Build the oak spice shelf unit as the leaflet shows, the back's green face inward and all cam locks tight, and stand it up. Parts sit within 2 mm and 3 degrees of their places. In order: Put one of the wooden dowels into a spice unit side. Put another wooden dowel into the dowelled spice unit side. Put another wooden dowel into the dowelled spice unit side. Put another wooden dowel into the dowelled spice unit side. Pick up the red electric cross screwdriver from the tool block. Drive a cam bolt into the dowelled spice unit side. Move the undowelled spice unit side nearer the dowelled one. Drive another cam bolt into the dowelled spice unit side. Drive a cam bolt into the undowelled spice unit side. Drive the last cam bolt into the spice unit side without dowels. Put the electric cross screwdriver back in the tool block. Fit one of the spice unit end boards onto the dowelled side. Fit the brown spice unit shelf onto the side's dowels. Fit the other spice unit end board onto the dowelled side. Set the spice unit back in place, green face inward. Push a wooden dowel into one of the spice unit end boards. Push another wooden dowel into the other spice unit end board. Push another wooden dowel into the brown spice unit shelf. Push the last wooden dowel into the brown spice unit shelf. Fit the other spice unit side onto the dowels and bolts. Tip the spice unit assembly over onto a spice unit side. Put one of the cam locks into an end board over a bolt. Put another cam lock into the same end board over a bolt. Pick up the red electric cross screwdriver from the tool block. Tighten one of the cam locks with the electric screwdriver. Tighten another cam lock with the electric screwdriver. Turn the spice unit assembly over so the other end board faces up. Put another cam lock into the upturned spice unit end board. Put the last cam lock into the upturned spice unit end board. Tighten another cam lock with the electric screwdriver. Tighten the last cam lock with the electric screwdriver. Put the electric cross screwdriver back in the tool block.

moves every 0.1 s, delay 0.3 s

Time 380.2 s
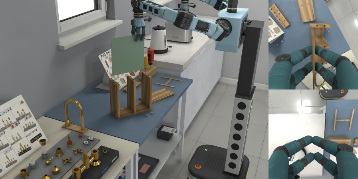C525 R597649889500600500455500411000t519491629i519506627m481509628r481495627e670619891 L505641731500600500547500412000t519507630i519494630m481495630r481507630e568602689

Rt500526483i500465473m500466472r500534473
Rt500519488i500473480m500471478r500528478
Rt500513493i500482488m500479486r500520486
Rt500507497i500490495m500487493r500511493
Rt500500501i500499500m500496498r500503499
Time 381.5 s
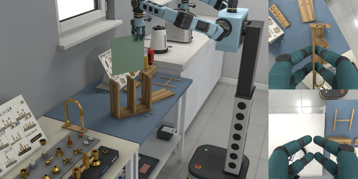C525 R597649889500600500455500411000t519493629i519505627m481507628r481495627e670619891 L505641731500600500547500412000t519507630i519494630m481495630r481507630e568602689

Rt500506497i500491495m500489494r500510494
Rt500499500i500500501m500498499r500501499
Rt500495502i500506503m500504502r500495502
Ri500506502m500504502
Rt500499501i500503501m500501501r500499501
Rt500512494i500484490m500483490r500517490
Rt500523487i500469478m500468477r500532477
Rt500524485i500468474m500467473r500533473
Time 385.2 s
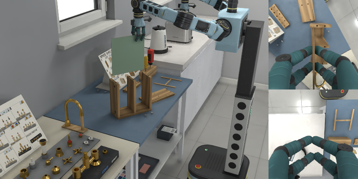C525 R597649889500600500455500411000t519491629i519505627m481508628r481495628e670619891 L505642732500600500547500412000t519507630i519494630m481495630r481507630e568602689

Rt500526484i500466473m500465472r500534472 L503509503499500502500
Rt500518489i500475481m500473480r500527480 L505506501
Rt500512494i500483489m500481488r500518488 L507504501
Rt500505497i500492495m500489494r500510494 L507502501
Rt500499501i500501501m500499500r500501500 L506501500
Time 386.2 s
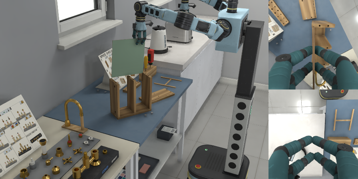C525 R597649889500600500455500411000t519491629i519506627m481508628r481495628e670620891 L507648735494600497548500412000t519507630i519494630m481495630r481507630e569603688

Rt500521486i500471477m500469476r500530476 L504500502
Rt500514492i500480486m500477485r500522485
Rt500508497i500488493m500485492r500514492
Rt500501500i500497499m500495498r500505498
Rt500495502i500506503m500504502r500495502
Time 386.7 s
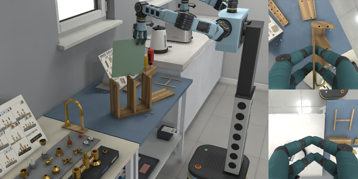C525 R597649889500600500455500411000t519494627i519503626m481506627r481497626e670620891 L508649735494600497548500412000t519507630i519494630m481495630r481507630e569603687

Rt500495502i500507503m500504502r500495502
hold
Rt500508496i500489494m500487494r500512494
Rt500521488i500472481m500471481r500528481
Rt500526483i500465472m500465472r500534471 L502499501
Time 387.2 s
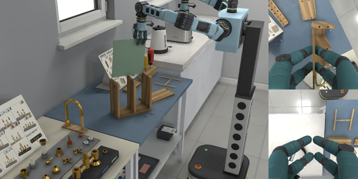C525 R597649889500600500455500411003t519489630i519508628m481510629r481493628e670620891 L508649735494600497548500412000t519507630i519494630m481495630r481507630e569603687

Rt500520487i500472478m500470476r500530476
Rt500514492i500480486m500478484r500522484
Rt500508496i500488493m500486491r500514491
Rt500502500i500497499m500495498r500505498
Rt500495503i500506503m500504502r500495502
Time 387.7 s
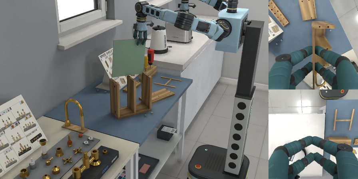C525 R597649889500600500455500411000t519494627i519503625m481506627r481497626e670620891 L508649736494600497548500412000t519507630i519494630m481495630r481507630e569603687

Ri500507503m500504502 Lt499475485m500535474
hold
Rt500510495i500487493m500486492r500514492
Rt500521487i500471480m500470480r500529480 L502498499
Rt500525484i500465473m500466473r500534473
Rt500521486i500470476m500469474r500531474
Rt500515491i500478484m500476482r500523482 L502499500
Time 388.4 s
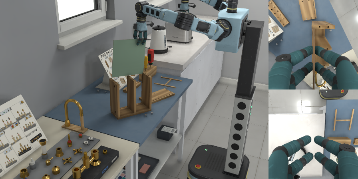C525 R597649889500600500455500411001t519491629i519508628m481508628r481494627e670620891 L508649736494600497548500412000t518507630i519495630m481495630r481507630e569603687

Rt500509495i500486491m500483490r500515490
Rt500503499i500494497m500492496r500507496
Rt500497502i500504502m500501501r500498501
Rt500495502i500507503m500505502r500495502
Rt500496502m500504502
Rt500500501i500501501m500501501r500499501
Rt500513494i500482490m500482490r500518490
Rt500524486i500468478m500467477r500532477
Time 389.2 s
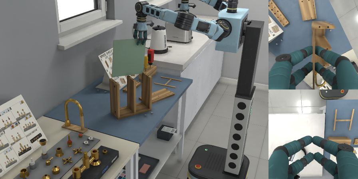C525 R597649889500600500455500411000t519491629i519506627m481509628r481494627e670620891 L508649736494600497548500412000t518507630i519495630m481495630r481507630e569603687

Rt500524484i500468474m500467473r500532473
Rt500516490i500477484m500475482r500524483
Rt500510495i500486492m500483490r500515491
Rt500503498i500495497m500492496r500507496
Rt500497502i500504502m500502501r500497502
Rt500496502i500506503m500504502r500495502
Rt500496502r500496502
Rt500505498i500494498m500494497r500506497
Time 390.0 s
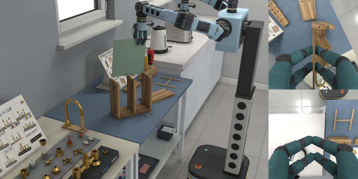C525 R597649889500600500455500411000t519493628i519504626m481507628r481496627e670620891 L508649736494600497548500412000t518507630i519495630m481495630r481507630e569603687

Rt500517491i500477486m500477485r500523485
Rt500526483i500465472m500465472r500535472
Rt500520487i500472478m500471478r500528478
Rt500513492i500480486m500479486r500520486
Rt500507496i500489493m500487493r500512493
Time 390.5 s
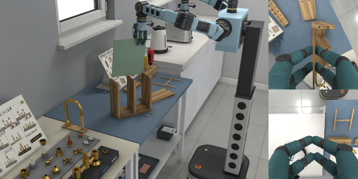C525 R597649889500600500455500411000t519494628i519503626m481506627r481497626e670620891 L508649736494600497548500412000t518507630i519495630m481495630r481507630e569603687

Rt500501500i500498499m500496499r500503499
Rt500496502i500506502m500504502r500495502
Rt500496502i500506502m500504502r500495502
hold
Rt500506497i500491496m500490495r500510495
Rt500518490i500475485m500474484r500526484
Rt500526483i500465473m500464472r500535472
Rt500519488i500474481m500471479r500528479
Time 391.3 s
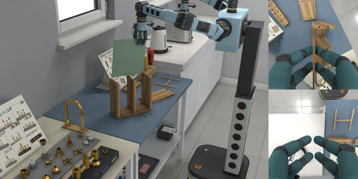C525 R597649889500600500455500411003t519489630i519509628m481510629r481492628e670620891 L508649736494600497548500412000t518507630i519495630m481495630r481507630e569603687

Rt500513493i500482488m500479487r500520487
Rt500506497i500491495m500488493r500511494
Rt500500501i500500501m500497499r500502499
Rt500496502i500506503m500504502r500496502
Rt500496502r500496502
hold
Rt500508496i500490494m500488494r500511494
Rt500520489i500474482m500472482r500527482
Rt500526483i500465472m500465471r500534471
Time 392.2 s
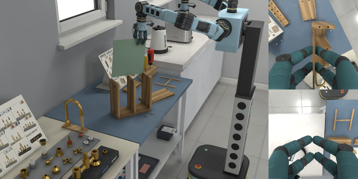C525 R597649889500600500455500411001t519490630i519507628m481510629r481494628e670620891 L508649736494600497548500412000t518507630i519495630m481495630r481507630e569603687

Rt500519489i500474481m500472479r500527479
Rt500512494i500482489m500480487r500519487
Rt500506497i500491495m500489493r500511493
Rt500500501i500500501m500498499r500502499 Lt501475484i499532478
Rt500495502i500506503m500504502r500495502
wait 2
Rt500509496i500488494m500487494r500513494
